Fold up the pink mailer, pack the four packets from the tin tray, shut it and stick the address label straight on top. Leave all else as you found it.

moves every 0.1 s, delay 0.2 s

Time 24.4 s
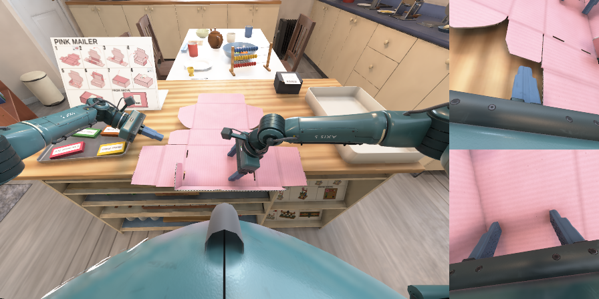C548 R501619338457589516499481598080e593551305 L436616370582557501501500400000e393562299 E500548

hold
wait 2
L500501501
L500501502
hold
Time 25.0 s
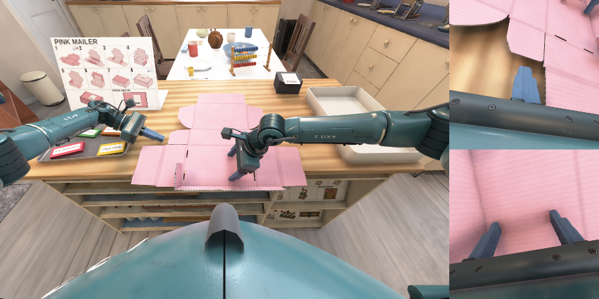C548 R501619338457589516499481598080e593551305 L436616370582557502502500400000e393562299 E500548

hold
hold
L511502503500502500500
L522504505500503500500
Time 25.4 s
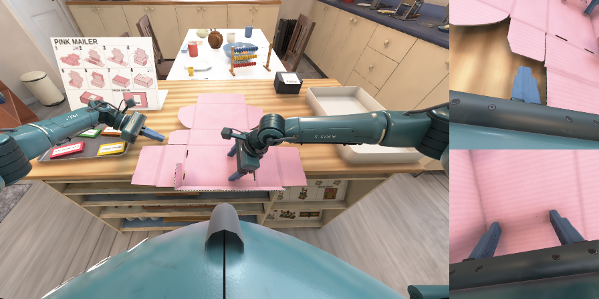C548 R501619338457589516499481598080e593551305 L436617370582557502502500400000e393562299 E500548

L525503504
R501506501499500499500 L522500501
R500507501494501499500 L517497500
R500508502490501499500 L512494501500500501500
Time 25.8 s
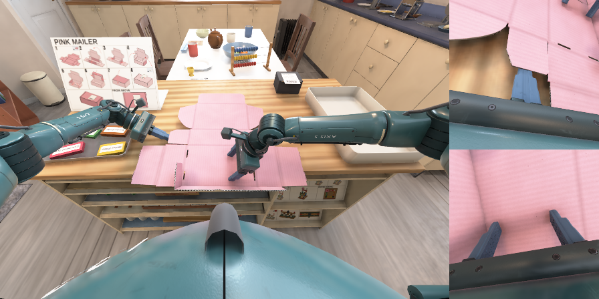C548 R501619338457589516499482598080e593551305 L446617372582557499499500400000e397563301 E500548

R500508502488502500500 L511488501500500507500
R500508501490502500500 L513482500500500513500
R500507501494502500500 L517481500500500515500
L522484500500500516500
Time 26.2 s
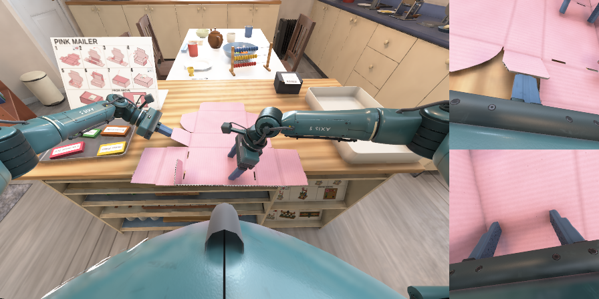C548 R502619338457590503500497600080e591552306 L451613372578563499499500400000e396560302 E500548

L526491500500501517500e513472512
L527497500500501516500
L526504500500500516500
L524510500501500515500
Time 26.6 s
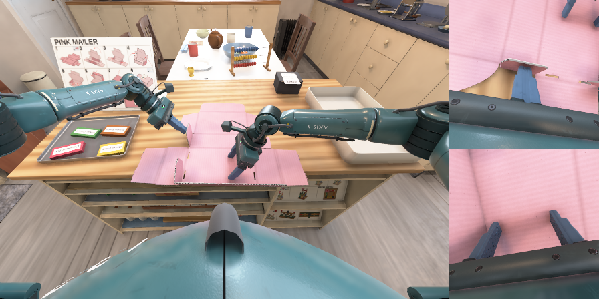C548 R501620339457590501501499600080e591552306 L462607371558581499498500400000e400546307 E500548

L521514501501500514500
L516518501500500514500
L511521500500500512500
L507521500500500509500
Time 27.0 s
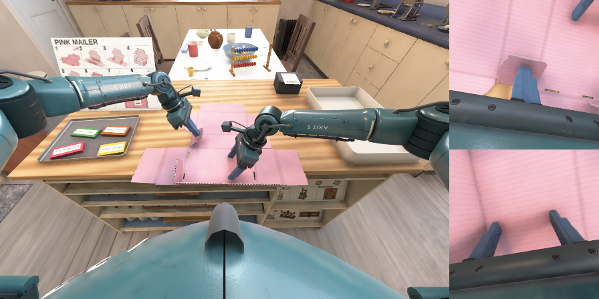C548 R501620339457590501501499600080e591552306 L472613371539592499498500400000e412542312 E500548

R500506500499500499500 L503514500
L500504500500500501514
L497497501
L495492501500500500527
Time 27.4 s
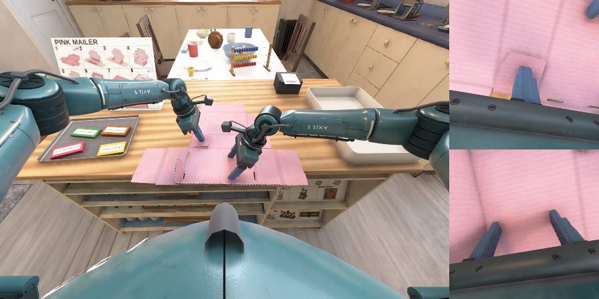C548 R501620339457590501501499600080e590552307 L474618371531595500499500400000e417543314 E500548

L494488501
L493488501500500500523
L493491501
L493494501500500501519
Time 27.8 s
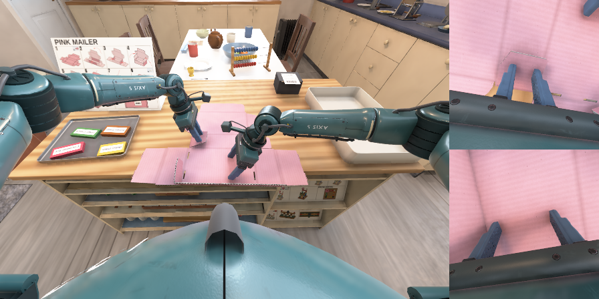C548 R501620339457590501501499600080e590552306 L471614371531595500499500400036e414540313 E500548

L493497501500500504500
L492500501500500507519
L492503501500500508500
L491504501500500508519
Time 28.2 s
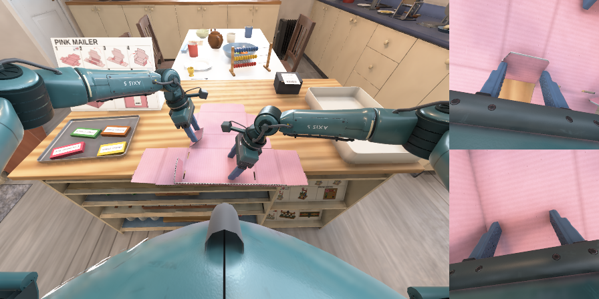C548 R501620339457590501501499600080e590552306 L468612371525597500499500400063e414538313 E500548

L492505502500500508500
L492505502500500508519
L491505501500500508500
L491505501500500508519
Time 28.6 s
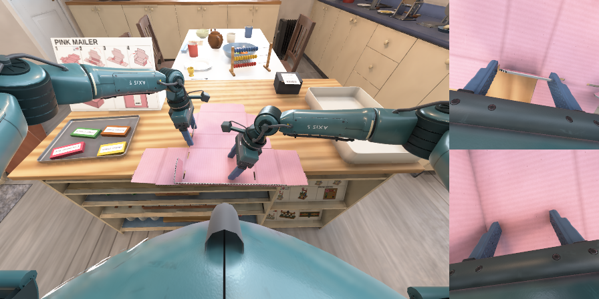C548 R501620339457590501501499600080e590552306 L464614372513599500499500400091e417537314 E500548

L491505501500500508500
L492505501500500508500
L495503501500500505500
hold
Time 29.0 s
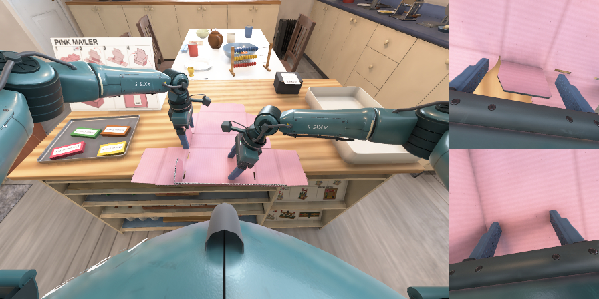C548 R501620339457590501501499600080e590552306 L461616372501600500499500400110e420536315 E500548

hold
hold
R500511500 L501499495500501500500
R499515500 L502497489
R499516500 L501493488e493487497
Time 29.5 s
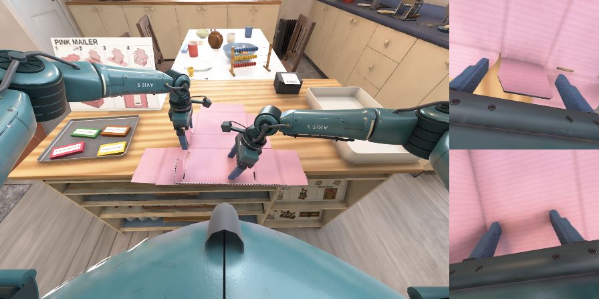C548 R501620339457590501501499600080e590552306 L460616372500600500499500400110e421536315 E500548

L499490489
L499487491
L499488489
L500488487
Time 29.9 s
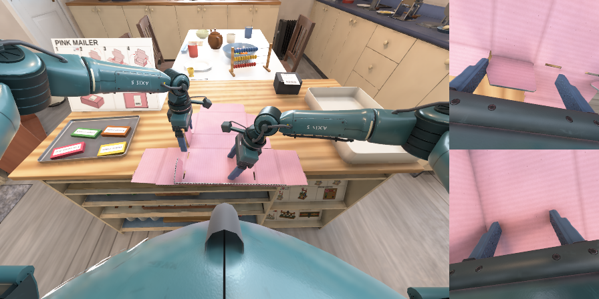C548 R501620339457590501501499600080e590553307 L461611367500600501498501400110e416529313 E500548

L499489485
L499491482
L499493480
L499495479496501501500
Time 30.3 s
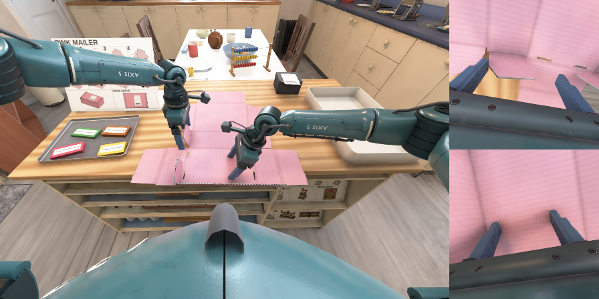C548 R501620339457590501501499600080e590553307 L461605362501600503498503400110e412524310 E500548

L498496478494500501500
L499497477492500501500
L499499477491500500500
L500501478492500500500
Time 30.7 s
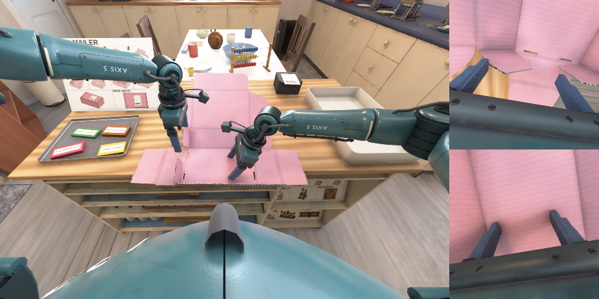C548 R501620339457590501501499600080e590553307 L461600354500600500498500400110e408520308 E500548

L500503480
L500505482
L500507484500500500500
L500509490502501500500e498496497
